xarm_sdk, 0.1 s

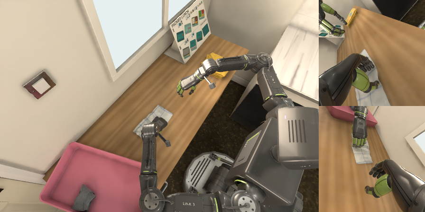R 497 -165 111, 1 0 -100, 64 77 1, 37, tips 15 21 125, 21 72 126, 4 72 126, -12 74 121, -28 75 109. L 511 88 19, 20 8 -98, 4 100 9, 42, tips 15 -18 124, 21 -75 125, 4 -75 125, -13 -76 121, -27 -78 109. Base. Camera 275 387 980, 30 -39 -87, -80 -60 -1
right.set_servo_cartesian([497.2, -165.3, 111.1, 179.6, 0.2, 140.0])
right.set_gripper_position(324)
right.move_thumb(15.1, 20.6, 124.6)
right.move_index(20.9, 72.2, 125.7)
right.move_middle(3.8, 72.2, 125.5)
right.move_ring(-12.5, 73.5, 121.5)
right.move_little(-27.8, 75.3, 109.5)
left.set_servo_cartesian([511.2, 87.6, 18.8, 174.8, 11.2, 176.8])
left.set_gripper_position(370)
left.move_thumb(15.0, -18.1, 124.1)
left.move_index(21.5, -74.7, 125.2)
left.move_middle(4.1, -75.0, 125.2)
left.move_ring(-12.6, -75.9, 121.3)
left.move_little(-27.4, -77.6, 109.0)
base.move(0.0, 0.0, 0.0)

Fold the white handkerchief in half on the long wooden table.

right.set_servo_cartesian([497.9, -164.9, 111.0, 179.8, 0.2, 140.1])
right.set_gripper_position(328)
right.move_thumb(14.7, 21.0, 124.7)
right.move_index(20.9, 72.1, 125.7)
right.move_middle(3.8, 72.2, 125.6)
right.move_ring(-12.4, 73.6, 122.0)
right.move_little(-27.2, 75.2, 108.7)
left.set_servo_cartesian([516.6, 87.5, 18.3, 174.8, 11.2, 176.8])
left.set_gripper_position(369)
left.move_thumb(15.2, -18.2, 124.1)
left.move_index(21.5, -74.8, 125.2)
left.move_middle(3.9, -75.8, 125.7)
left.move_little(-27.0, -77.6, 108.7)
base.move(-0.2, 0.2, 0.0)
